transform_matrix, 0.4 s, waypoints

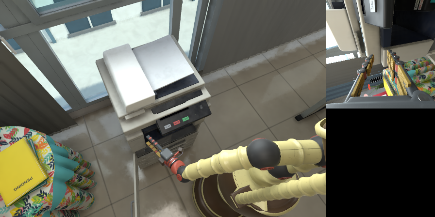R 444 483 497, 92 29 -28, -29 -2 -96, 40. Camera 80 583 1635, 41 -20 -89, -42 -91 1
matrix: 0.279 -0.289 0.916 0.444 -0.958 -0.018 0.286 0.483 -0.066 -0.957 -0.282 0.497; gripper: 0.040

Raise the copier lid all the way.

matrix: 0.164 -0.182 0.970 0.487 -0.986 -0.035 0.160 0.506 0.004 -0.983 -0.185 0.586
